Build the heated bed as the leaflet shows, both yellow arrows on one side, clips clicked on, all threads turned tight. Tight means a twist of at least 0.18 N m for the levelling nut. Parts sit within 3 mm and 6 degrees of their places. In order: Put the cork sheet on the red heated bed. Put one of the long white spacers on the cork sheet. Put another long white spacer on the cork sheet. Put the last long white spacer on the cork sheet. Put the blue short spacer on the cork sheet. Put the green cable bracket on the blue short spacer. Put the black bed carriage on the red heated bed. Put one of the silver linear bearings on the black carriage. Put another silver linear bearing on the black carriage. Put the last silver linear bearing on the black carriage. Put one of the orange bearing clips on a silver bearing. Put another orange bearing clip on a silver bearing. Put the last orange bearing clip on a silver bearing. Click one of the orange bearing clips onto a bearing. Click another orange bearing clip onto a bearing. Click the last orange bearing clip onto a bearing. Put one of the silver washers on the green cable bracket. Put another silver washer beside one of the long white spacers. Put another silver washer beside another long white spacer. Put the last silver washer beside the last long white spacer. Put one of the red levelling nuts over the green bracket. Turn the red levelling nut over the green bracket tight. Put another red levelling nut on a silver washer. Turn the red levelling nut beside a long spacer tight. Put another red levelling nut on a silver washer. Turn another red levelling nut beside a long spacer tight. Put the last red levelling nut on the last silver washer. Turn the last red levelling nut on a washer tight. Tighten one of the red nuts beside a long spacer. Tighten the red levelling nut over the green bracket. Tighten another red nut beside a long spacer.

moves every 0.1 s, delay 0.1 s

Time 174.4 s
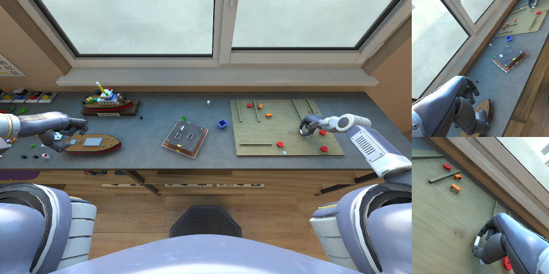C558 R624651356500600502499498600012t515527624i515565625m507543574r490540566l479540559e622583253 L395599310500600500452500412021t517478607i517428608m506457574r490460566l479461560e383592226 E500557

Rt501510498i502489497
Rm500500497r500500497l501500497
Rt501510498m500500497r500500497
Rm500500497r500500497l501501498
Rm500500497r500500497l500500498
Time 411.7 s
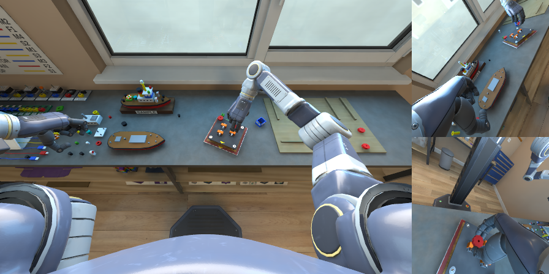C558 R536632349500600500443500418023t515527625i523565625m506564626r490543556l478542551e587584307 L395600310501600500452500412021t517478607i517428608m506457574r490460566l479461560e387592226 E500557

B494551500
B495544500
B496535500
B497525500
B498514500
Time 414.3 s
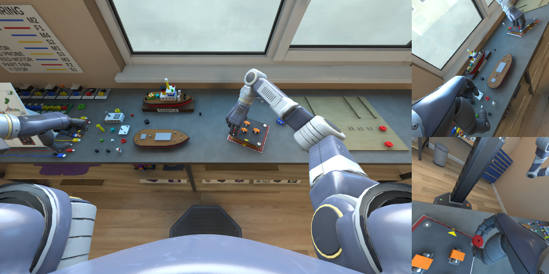C558 R536642349500600500443500417023t516526624i523565625m506564626r490543556l478542551e581588306 L395600310501600500452500412021t517478607i517428608m506457574r490460566l479461560e384592226 E500557

R501504499t500510498i499495499m500496499
R501503499t499509498i500496499m500497499
R501503499
R501503499
R501502499i499496499m500495498
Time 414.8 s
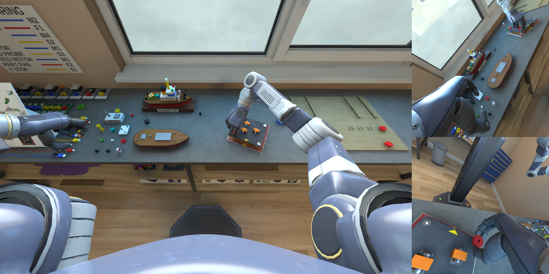C558 R536644349499600500443499418023t515527624i524565625m506565626r490543556l478542551e581589306 L395600310501600500452500412021t517478607i517428608m506457574r490460566l479461560e384592226 E500557

hold
R501500499
hold
hold
Rt501504499i500498499m500498499
Rt500499500i500499500m500499500
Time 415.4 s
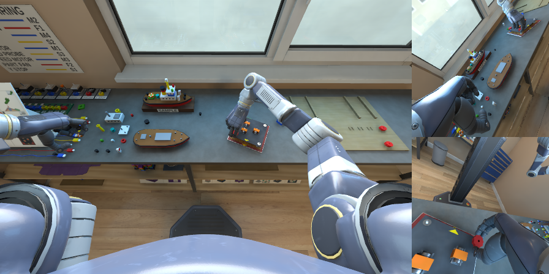C558 R536644349499600500443499418023t515526624i524565625m506565626r490543556l478542551e581589306 L395600310501600500452500412021t517478607i517428608m506457574r490460566l479461560e384592226 E500557

R500500499t500498500i500501500m500501500
Rt500497500i500503500m500503500
Rt500496500i500504500m500504500
Ri500504500m500504500
Rt500499500m500505500r500499502l500500502
Rm500503499r500498506l501498505
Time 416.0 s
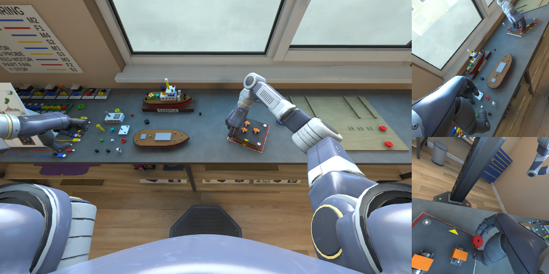C558 R536645349499600500443499418032t515522624i524569625m507569626r490543556l478542551e581589306 L395600310501600500452500412021t517478607i517428608m506457574r490460566l479461560e384592226 E500557

R502498499500499500500i500501500r500498504l501497505
R502497499501497500500r500497504l501498505
R502497499t500505500i500495500m500495500r500499506l500499505
R501498499500500500500i500495500
R501499499500502500500i500495500m500495500
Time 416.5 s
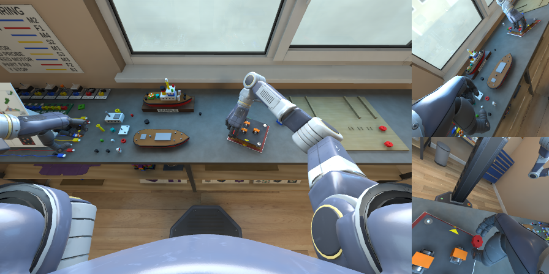C558 R536644349499600500445500417030t515524624i524569625m507569625r490540564l479539559e581588306 L395600310501600500452500412021t517478607i517428608m506457574r490460566l479461560e384592226 E500557

R501500499500502500500i500499500m500499500
R501500499500514500500t501506499i499497499m500498499r500500498l501500498
R501500499500535500500t501510497i499495498m500496498r500500497e524515478
R501500499500550500500t501510497l501500497
R501499499500555500500t501510498i499494499m499495499r500500497l501500497e530528458
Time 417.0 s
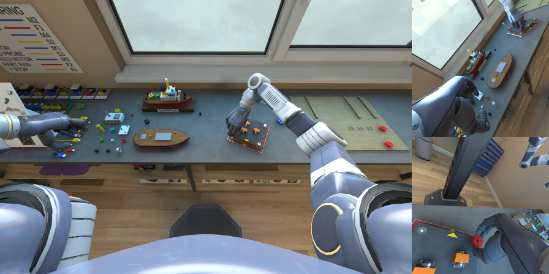C558 R537644349500600500419500441023t515528624i524566625m507567625r490540564l479539558e590595297 L395600310501600500452500412021t517478607i517428608m506457574r490460566l479461560e384592225 E500557

R501499499500556500500t501508498i499495499r500500497
R501499499500556501500t501506499m500496499r500500497l500500498
R500500499500555501500r500500497l500500498e508527455
R500500499500555500500t501507499i499494499l500500498
R501500499500555500500t501509498m500495499r500501497l500501498
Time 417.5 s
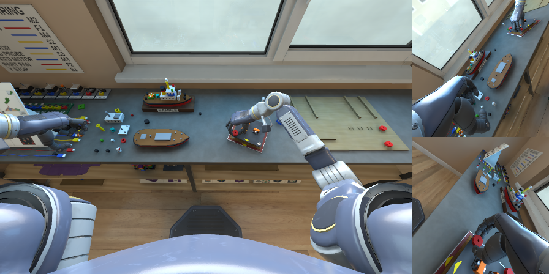C558 R536644349500600500405500531023t515528624i524566625m506566625r490540560l479539555e597607278 L395599310501600500452500412021t517478607i517428608m506457574r490460566l479461560e384592226 E500557

R501500500500556500500t501510498l500501498
R501499500500556500500i499494498m500495498l500501498
R501499500500556500500r500501499
R501500500500556500500l500501499
R501500500500556499500e472505520
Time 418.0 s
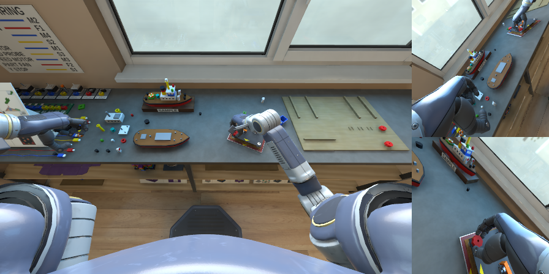C558 R536644349499600500479500598023t515528624i524566625m507566625r490541557l479540552e585621265 L395600310501600500452500412021t517478607i517428608m506457574r490460566l479461560e384592226 E500557

R502499500500556499500t502510497i499495499r499501499l500501499
R502499500500556499500
R502499500500544499500t501505499i500497500m500498500e478491534
R501498500500522500500t499500500i500500499m500501500r501499501l500500501
R502496499500506500500t499499500i500502500m500502500
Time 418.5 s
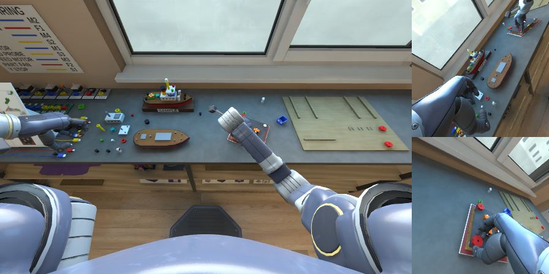C558 R536644349500600500572500569024t515527624i524565625m507566625r490542556l478542551e571620280 L395600310501600500452500412021t517478607i517428608m506457574r490460566l479461560e384592226 E500557

R502494499t500498500i500503500m500503500
R501495499500486500500t500497500i500504500m500504500
R500498499500464500500r500500501l500499501e520506477
R501500499500449500500t501498500i500502500m500502500r499500503l500500502
R501499499500445500500t501499500i500502500r499499503l501498505e527504467
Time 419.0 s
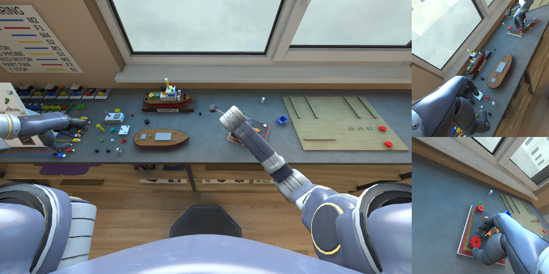C558 R536642349500600500546500589032t514523624i524570625m507570625r491541558l478541552e577622272 L395600310501600500452500412021t517478607i517428608m506457574r490460566l479461560e384592226 E500557

R500499499501445500500r499501505l500499503
R500499499501444501500m500501500r500499505l500500503e531490487
R500500499500444501500r500500504l500500502
R501500499500444501500r500499503
R501500499500444501500
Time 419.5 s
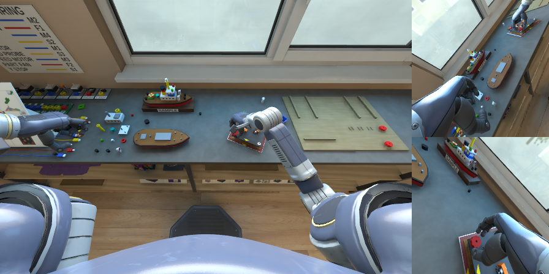C558 R536642349501600500455501589034t515523624i524571625m507571625r490540564l478540557e590618267 L395599310501600500452500412021t517478607i517428608m506457574r490460566l479461560e384592226 E500557

R502499500500445501500r500500501l501500501
R501498500500445501500
R500498500500444501500
R500498500500444501500l500499501
R500498500500445501500
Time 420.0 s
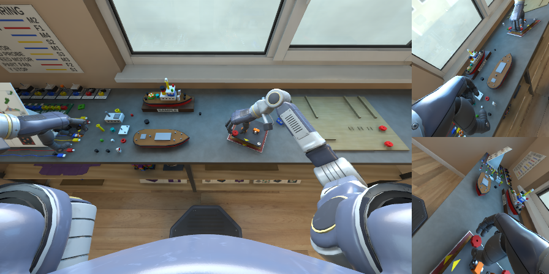C558 R536642349500600500400500495034t515522624i524571625m507571625r490540566l479540558e595600289 L395599310500600500452500412021t517478607i517428608m506457574r490460566l479461560e384592226 E500557

R500499499501445500500e474468545
R500499499501445500500
R500499499500457500500
R500499499500479500500
hold
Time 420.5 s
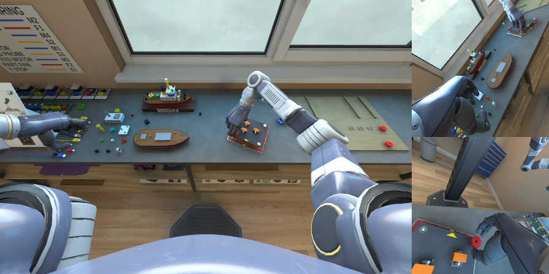C558 R536642349500600500439500421034t515522624i524571625m507571625r490540566l478539559e583588305 L395600310500600500452500412021t517478607i517428608m506457574r490460566l479461560e384592225 E500557

hold
hold
hold
hold
R501501500
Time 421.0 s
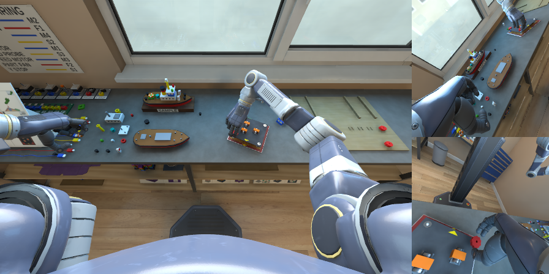C558 R536642349500600500443500418034t515522624i524571625m507571625r490540566l478539559e582588306 L395600310501600500452500412021t517478607i517428608m506457574r490460566l479461560e384592226 E500557

hold
hold
hold
R500503498500499500500t500505500i500496500m500496500
R500506498500498500500
Rt500505500m500496500
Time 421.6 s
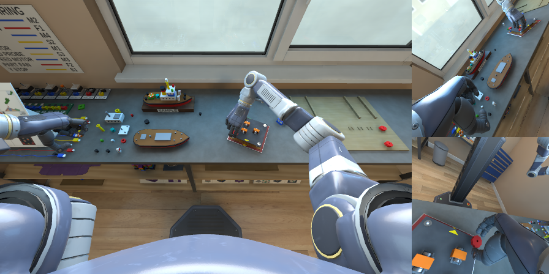C558 R536644349500600500444500417028t515526624i524569625m507569625r490540566l478539559e581588306 L395600310501600500452500412021t517478607i517428608m506457574r490460566l479461560e384592226 E500557

R501501499500505500500t501500500i500501500m499500500
R501500499500525500500t500504499i499500500m499499500r500500499e517510486
R501500498500544500500t501508498i499498500m500497499r500500497l501501498
R501499498500553501500t501511497i499496499m500496498e533527460
R501499498500556501500i500496499r500500497l501501497
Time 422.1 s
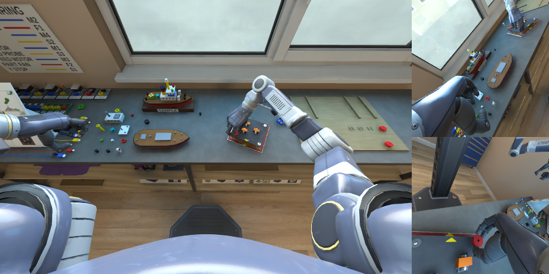C558 R536644349501600500414501450025t514528624i523568625m506567625r490540564l479539558e588593300 L395600310501600500452500412021t517478607i517428608m506457574r490460566l479461560e384592225 E500557

R501499498500556500500t502510498i500496499m500496499r500500497
R500499498500556500500m500495499l500500498e513527453
R500499499501556500500t503509498i499495499r500500497l500500498
R500499499501556500500l500500498
R500499499500556501500r500501497l500501498
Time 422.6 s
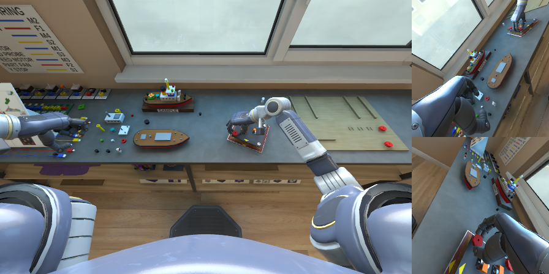C558 R536644349501600500413501550023t514529624i523568625m506567625r490540560l479540555e597608276 L395600310501600500452500412021t517478607i517428608m506457574r490460566l479461560e384592226 E500557

R499499499500555501500
R499499500501555500500i500495499r500501498l500501498
R500499500501556499500
R500499500500556499500i500496499r500501498l500501498e470511514
R500499500500556499500
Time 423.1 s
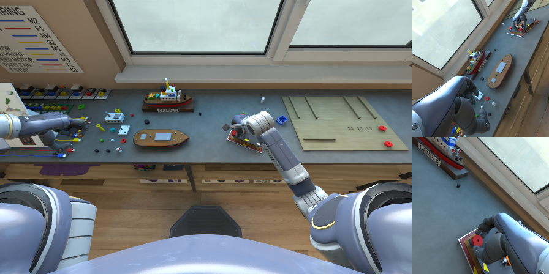C558 R536644349499600499509501600023t514528624i524567625m506566625r490541557l478542552e581622267 L395600310500600500452500412021t517478607i517428608m506457574r490460566l479461560e384592226 E500557

R501499500500556499500e473496536
R501498500501553499500t502508498i499497499m500497499r500501500
R501498500501534499500t501503500i500499500m500499500r500500501
R501497500500514499500t500499500i500501500m500501500
R501494500500502499500t500498500i500503500m500502500r500499500
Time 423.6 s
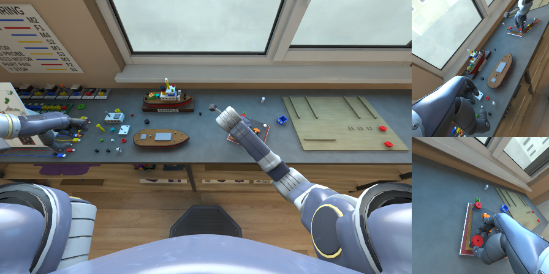C558 R536644349499600500573500568025t514526624i524567625m506567625r490542557l478542551e571620280 L395600310501600500452500412021t517478607i517428608m506457574r490460566l479461560e384592226 E500557

R501493500500495500500t501498500i500504500m500504500
R501496499500476500500i500502500m500503500e516502487
R501499499500455500500t501498500i500501500m500502500r500500503l500499501e526506471
R501500498500446500500t500498500m500501500r500499504l501498505
R501499498500445500500t500498500i500501500l500498504e527500471
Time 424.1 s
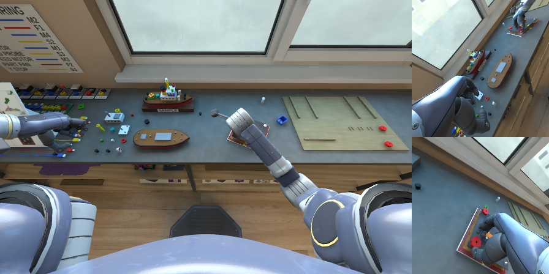C558 R536642349500600500526500597031t515524624i524570625m506570625r491541559l478541552e579622271 L395600310501600500452500412021t517478607i517428608m506457574r490460566l479461560e384592226 E500557

R500499499501444500500m500501500r500499506l501498506
R501500499501444500500
R501500499500444501500l501500504
R501500499500444501500r499500502l500500502
R501499500500445501500
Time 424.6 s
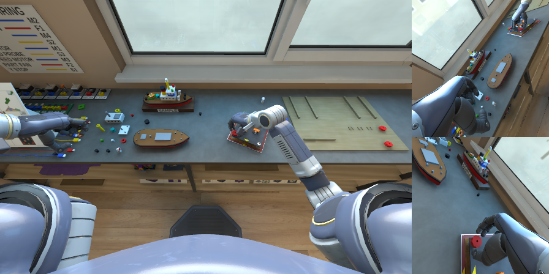C558 R536643349501600500429501571033t514523624i524571625m506571625r490540565l479539559e595613270 L395600310501600500452500412021t517478607i517428608m506457574r490460566l479461560e384592226 E500557

R501499500500445501500
R501498500500444501500
R500498500500444501500
R499498500500444500500
R499499499501444500500e477468547
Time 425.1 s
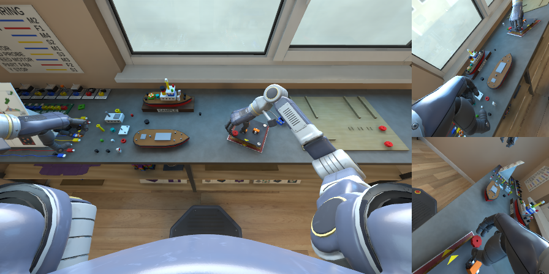C558 R536642349500600500403500474033t514523624i524571625m506571625r490540566l479539560e594598292 L395600310500600500452500412021t517478607i517428608m506457574r490460566l479461560e384592226 E500557

R500499499501445501500
R501500499500449500500t501504500i500497500m500497500
R500503499500467500500t501505500m500496500
R501506499500487500500m500496500
R502505499500498500500t500503500i500497500m500497500
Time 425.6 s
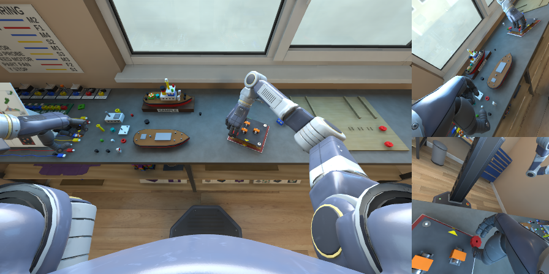C558 R536643349500600500444500417026t515526624i524568625m506568625r490540566l479539560e582588306 L395600310501600500452500412021t517478607i517428608m506457574r490460566l479461560e384592225 E500557

R501502499500505500500i500501500m499500500
R501500499500525500500t500507498i500499500m500499499r500501498l500500498e518509486
R501500499500545500500t501509498i499498500m500497499r500500497l501500497
R501500498500554500500
R501499498500556500500t502509498i499497499m500496499r500500497l501501497e529529454
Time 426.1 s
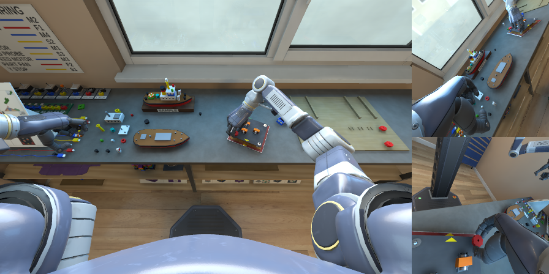C558 R536644349500600500414500450024t514528624i523568625m506567625r490540563l479539557e588592300 L395600310501600500452500412021t517478607i517428608m506457574r490460566l479461560e384592225 E500557

R501499498500556500500i500497499r500500497
R500500498501556500500t503510498i500495499m500494499l501501498
R500500499501556500500r500501497l500500498e506527455
R500500499500556501500l500500498
R500500499500556501500r500501497l500500498
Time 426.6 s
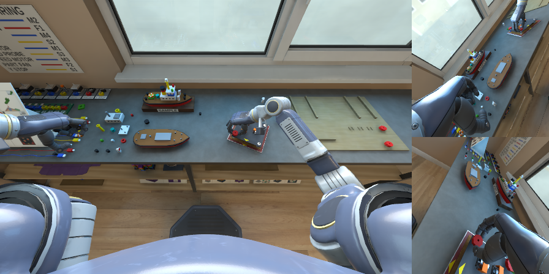C558 R536644349501600500413501549023t514529624i524567625m506567625r490540559l479540554e598607276 L395599310501600500452500412021t517478607i517428608m506457574r490460566l479461560e384592226 E500557

R500499499501556500500
R500499499501556500500r500501498l500501498
R500499500501557500500
R500499500500557500500e468512513
R500499500500556500500t502511497r500501499l500501499
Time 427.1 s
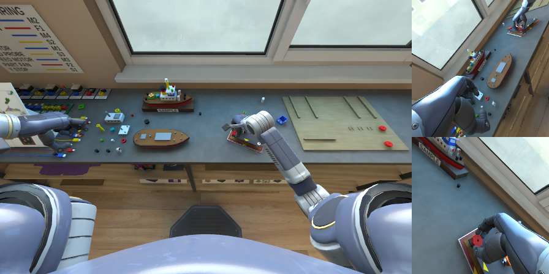C558 R536644349500600499499501600023t515528624i524567625m506566625r490542557l478541551e585621266 L395600310500600500452500412021t517478607i517428608m506457574r490460566l479461560e384592226 E500557

R501500500501556499500
R501499500501553499500t502508498i500497499m500497498e472492537
R501498500501535499500t501503500i500499500m500499500
R501497500500514500500t500499500i500501500m500501500r500499501l500499501
R501495500t500498500i500503500m500502500
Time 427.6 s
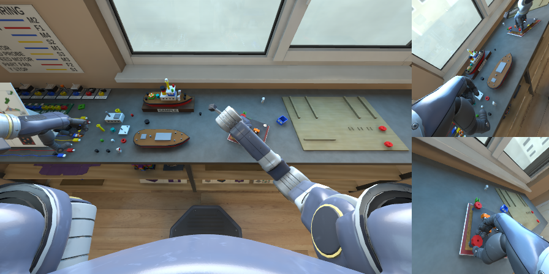C558 R536644349500600500573500568025t514526625i524567625m507566625r490542556l478542551e571620280 L395600310501600500452500412021t517478607i517428608m506457574r490460566l479461560e384592226 E500557

R501493499500495500500t501497500i500504500m500504500
R501495499501475500500m500504500
R501498499501456500500t501497500r500499502l501499502e525506471
R501499499500447500500m500502500r500499504l501498503
R501499499500444500500l501499505e528499472
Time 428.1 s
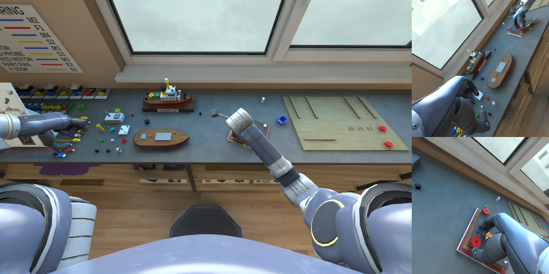C558 R536642349500600499526501597033t515523624i524571625m507571625r490540559l478540553e580621271 L395600310501600500452500412021t517478607i517428608m506457574r490460566l479461560e384592226 E500557

R501500499501444500500r500500506
R501500499501445501500l500500502
R501500499500445501500r500500504l500500502
R501499500500444500500
R501499500500444501500r500500502
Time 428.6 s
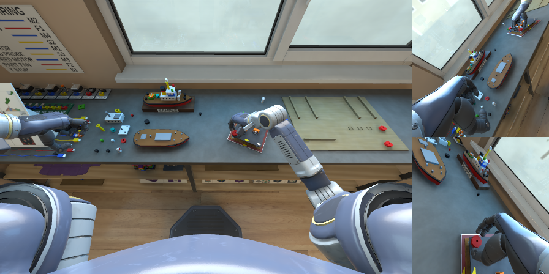C558 R536643349501600500437501578034t515522624i524571625m507572625r490540565l478539557e592616267 L395600310501600500452500412021t517478607i517428608m506457574r490460566l479461560e384592226 E500557

R501499500500445501500l501500502
R500498500500445501500
R500498500500444501500e493469546
R500498499500444501500
R500499499500444500500
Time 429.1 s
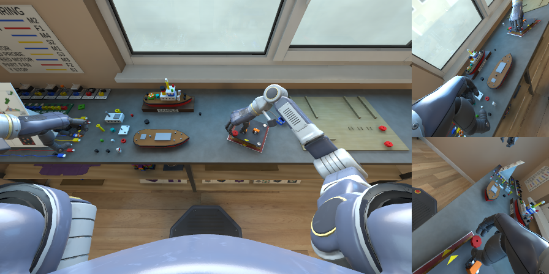C558 R536642349500600500401500485034t515522624i524571625m507572625r490540566l479539559e597600287 L395600310500600500452500412021t517478607i517428608m506457574r490460566l479461560e384592226 E500557

R499499499500445500500
R500499499500449501500e466473537
R500499499500468501500
R501499500501489500500
hold
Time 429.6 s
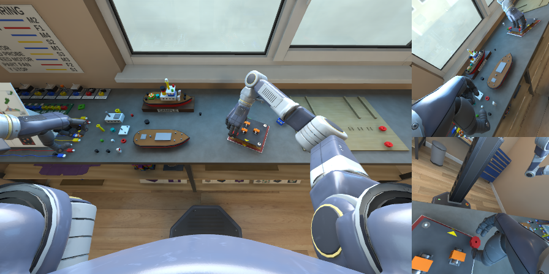C558 R536642349499600500443500418034t515522624i524571625m507572625r490540566l479539560e583587306 L395600310501600500452500412021t517478607i517428608m506457574r490460566l479461560e384592225 E500557

R502500499500500500500
hold
hold
R500503499501499500500t500504500i500496500m500496500
R500506499t500505500m500495500
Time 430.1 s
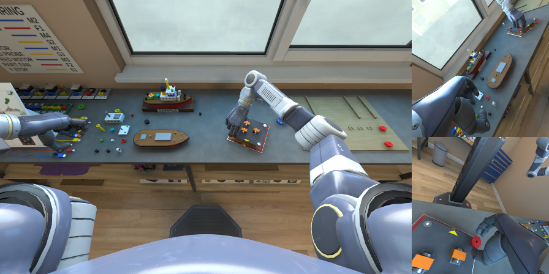C558 R536643349500600500444500417032t515523624i524570625m507571625r490540566l479539560e582587306 L395600310501600500452500412021t517478607i517428608m506457574r490460566l479461560e384592225 E500557

R500505499t500505500i500496500m500495500
R501502499500505500500i500499500m500499500r500500499
R501501499500524500500t500507498i499497499m500498499r500500498l500500498
R501500499500544500500t501511497i499495499m499496498r500500497e530521471
R502499498500554500500r500500497l501500497
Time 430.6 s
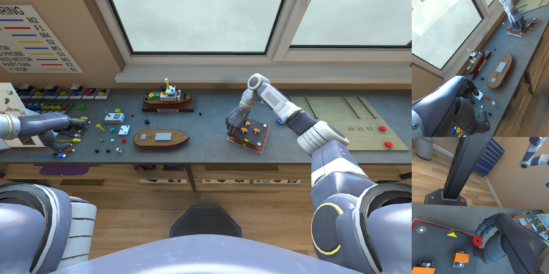C558 R536644349500600501419501441024t514528624i524567625m506566625r490540565l479539558e589592300 L395600310501600500452500412021t517478607i517428608m506457574r490460566l479461560e384592225 E500557

R501499498500556500500t503510498i499494499m500495499r500500497
R501499498500556501500r500500497l501500498e522527454
R501499498500555501500r500500497l500500498
R500500498500555500500l500500498
R500500499500556500500r499500497l500500498
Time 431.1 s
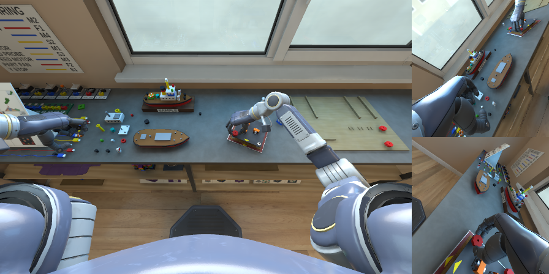C558 R536644349500600500405500530023t514528624i523567625m507566625r491540561l479539555e598604280 L395599310501600500452500412021t517478607i517428608m506457574r490460566l479461560e384592226 E500557

R500500499501555500500
R500499499501553500500r500501497l500501498
R500499499501554500500
R499499499500555500500
R500499499500556499500t503510497r499501499l500501499e468512513
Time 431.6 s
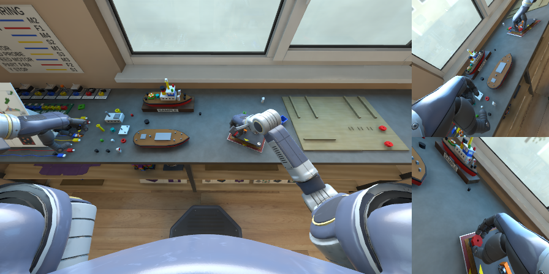C558 R536644349499600500487500599023t514528624i523566625m507566625r491541557l479540552e586620266 L395599310500600500452500412021t517478607i517428608m506457574r490460566l479461560e384592226 E500557

R500500500500556499500
R500499500500556499500e471497535
R500499499500553499500t503509498i500496499m500498499r500501499
R500498500501536499500t501503500i500499500m500499500r500501500
R500497500500515499500t500499500i500501500m500501500r500499500
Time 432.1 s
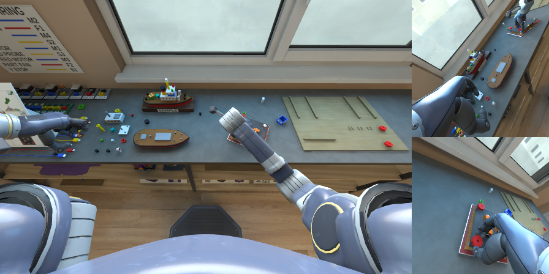C558 R536644349499600500571500570024t514527624i524566625m507566625r490542556l478541551e572620280 L395600310500600500452500412021t517478607i517428608m506457574r490460566l479461560e384592226 E500557

R501495499t501498500i500502500m500502500r500499500
R501493499500497499500t501498500i500504500m500503500
R501495499500478499500t500497500i500504500m500504500e515501489
R501498499500457500500t500498500i500503500m500504500r500499502l501498502e527505473
R501500499500446500500t501498500r500499506l500498505
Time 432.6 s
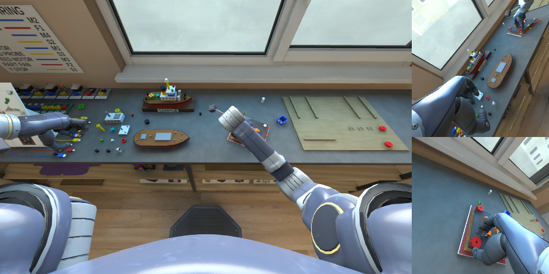C558 R536642349500600500547500588032t514523624i524570625m507570625r490541557l479541552e577620275 L395600310501600500452500412021t517478607i517428608m506457574r490460566l479461560e384592226 E500557

R501499499500444500500i500501500l500500504
R500499499500444500500l500500503e531492481
R500499499500444500500r500500502l500500502
R501500499500445500500r500500502
R502500499500445501500r500500502l500500502
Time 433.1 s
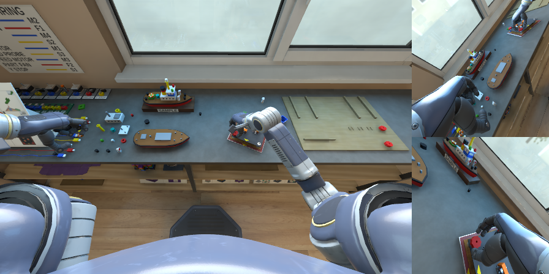C558 R536642349501600500447501585034t515522624i524571625m507571625r490540563l478539557e593615268 L395600310501600500452500412021t517478607i517428608m506457574r490460566l479461560e384592226 E500557

R502500499500444501500r500500502
R501499500500444501500r500500502l501500502
R500498500500445501500
R500498500500445501500
R500499500500444500500
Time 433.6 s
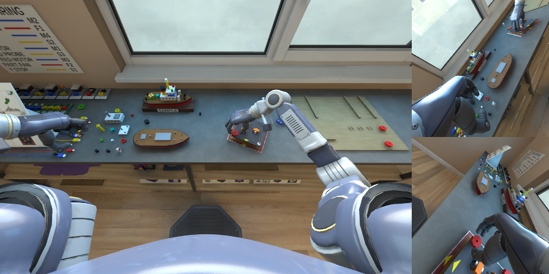C558 R536642349501600500400501498034t515522624i524571625m507571625r490540566l479539559e597600286 L395600310500600500452500412021t517478607i517428608m506457574r490460566l479461560e384592226 E500557

R499499500500444500500e475469548
R499499499500444500500
R500499499500447500500t500503500i500497500m500497500
R501503499500465500500t500504500i500495500m500495500
R501507499500486500500t500504500i500495500
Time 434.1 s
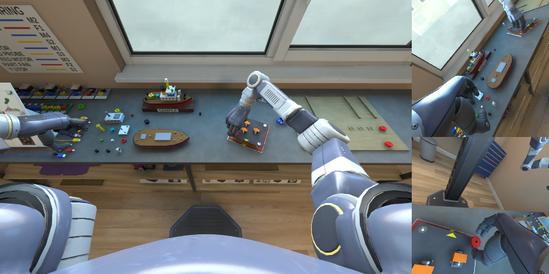C558 R536642349500600500442500419029t515524624i524569625m507569625r490540566l479539559e582587306 L395600310501600500452500412021t517478607i517428608m506457574r490460566l479461560e384592225 E500557

Rt500501500i500499500m500499500
R502502499500504500500t500504499i500498499m500498499
R501501499500523500500t501508498i500496499m499497499r500500498l500500498e517507487
R501501499501543500500t501511498i499495499m499495499r500500497
R501500499501553500500i499495499l501500497
